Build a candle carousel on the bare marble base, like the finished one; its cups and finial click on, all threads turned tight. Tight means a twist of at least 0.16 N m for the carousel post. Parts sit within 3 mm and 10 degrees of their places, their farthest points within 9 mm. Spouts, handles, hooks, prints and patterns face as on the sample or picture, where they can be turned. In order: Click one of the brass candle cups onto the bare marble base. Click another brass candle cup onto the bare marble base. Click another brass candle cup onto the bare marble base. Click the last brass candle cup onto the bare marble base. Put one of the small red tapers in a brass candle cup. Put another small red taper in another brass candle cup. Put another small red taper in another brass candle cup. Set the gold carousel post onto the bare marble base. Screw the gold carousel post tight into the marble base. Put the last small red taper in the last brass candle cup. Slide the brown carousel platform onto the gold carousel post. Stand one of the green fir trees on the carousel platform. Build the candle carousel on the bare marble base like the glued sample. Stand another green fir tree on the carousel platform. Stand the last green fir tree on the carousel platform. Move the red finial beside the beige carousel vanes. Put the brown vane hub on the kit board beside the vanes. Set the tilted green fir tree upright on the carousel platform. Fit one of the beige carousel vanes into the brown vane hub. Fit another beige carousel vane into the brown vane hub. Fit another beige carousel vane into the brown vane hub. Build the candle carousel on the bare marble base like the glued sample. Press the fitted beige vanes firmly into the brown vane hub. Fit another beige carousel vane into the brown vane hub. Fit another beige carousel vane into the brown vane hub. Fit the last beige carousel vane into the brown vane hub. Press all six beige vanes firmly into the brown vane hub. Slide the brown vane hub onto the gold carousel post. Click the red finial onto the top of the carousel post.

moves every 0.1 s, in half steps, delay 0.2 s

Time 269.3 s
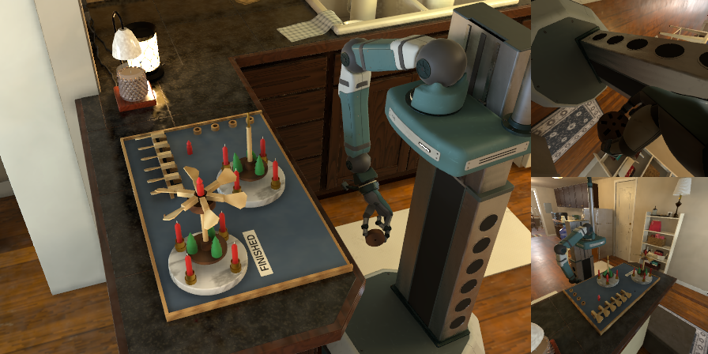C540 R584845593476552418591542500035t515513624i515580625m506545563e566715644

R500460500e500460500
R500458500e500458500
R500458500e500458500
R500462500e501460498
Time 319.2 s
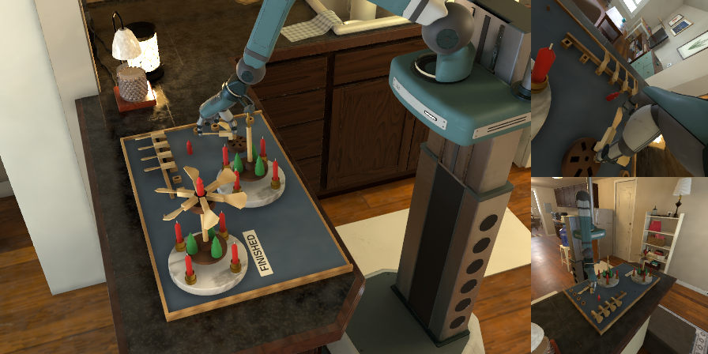C540 R465756609505598518400505500055t515499625i515594626m507544563e529623593

hold
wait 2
Rt502516501
hold
hold
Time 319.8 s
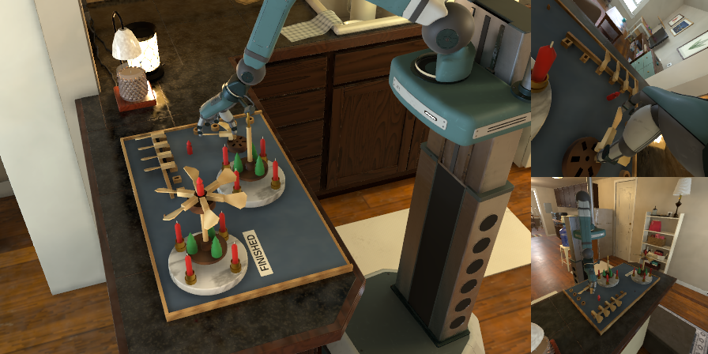C540 R465756609505598518400505500055t514499625i515594626m507545563e529624593

R500502500498502504500
R501506503499504506500
R501508503
R500508500
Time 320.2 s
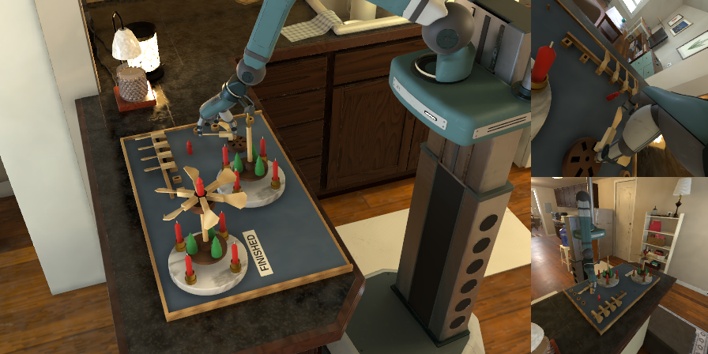C540 R465756609504598517400504501055t515499625i515594626m507545563e529624593

R500506500
R500506500
R500504500
R500502500499500502500
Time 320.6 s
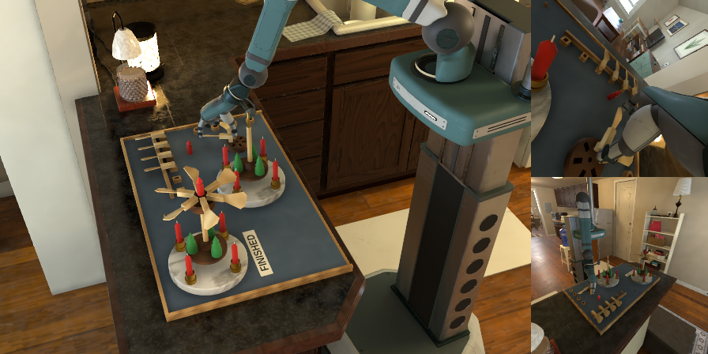C540 R465758609503598517400502502055t515499625i515594626m507545563e528625594

hold
hold
R501504498504496502500t501520501i501481501
R502506496505492503500t501524500i501476500
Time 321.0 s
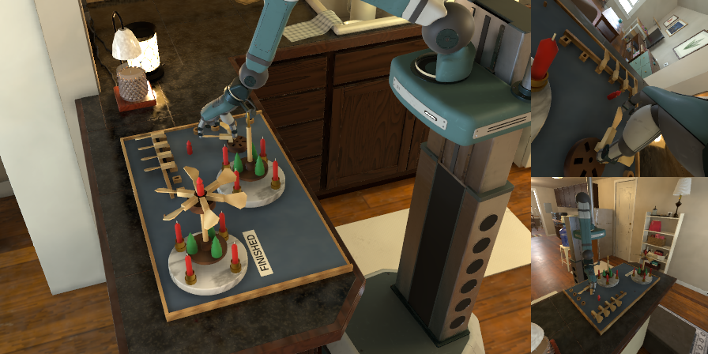C540 R465758609502598517400502502055t515499625i515594626m507545563e528625594

R502508496504494504500t501525500i501475500
R501512498502498505500
R503516499500500504500
R503518499
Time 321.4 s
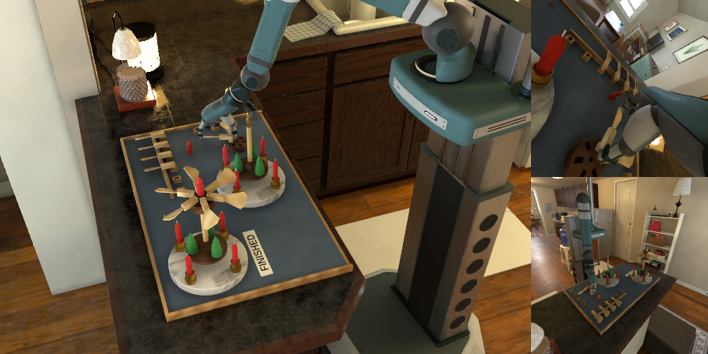C540 R465759609500598520400500499055t514500625i515594626m507545563e528626594

hold
R500504500
hold
hold
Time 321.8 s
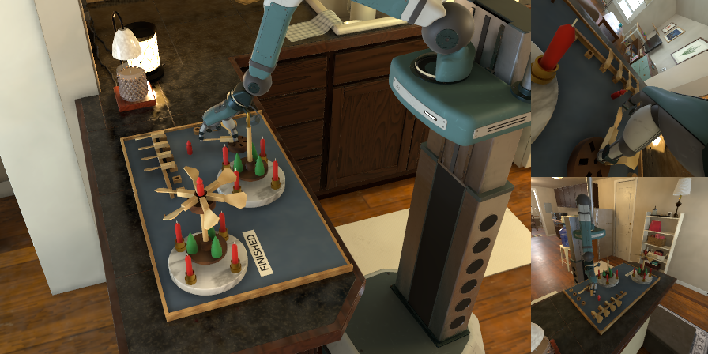C540 R465761609498598520400498499054t514500625i515594626m507545563e527628594

hold
hold
hold
hold
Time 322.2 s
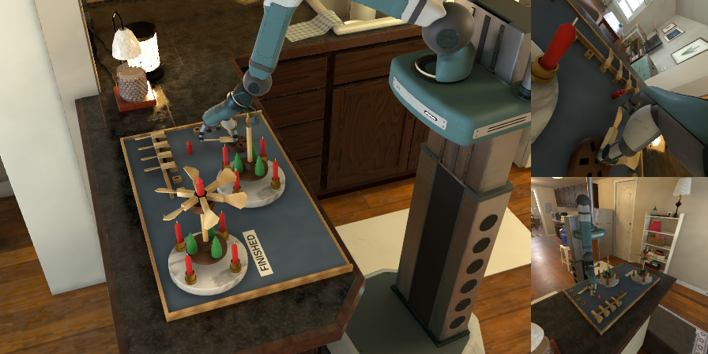C540 R465762609498598520400498499054t514500625i515594626m507545563e527628594

hold
R497496501499500497500t501514501i500486501
R496492500499500493500t500501500i500499500
Rt500498500i500502500
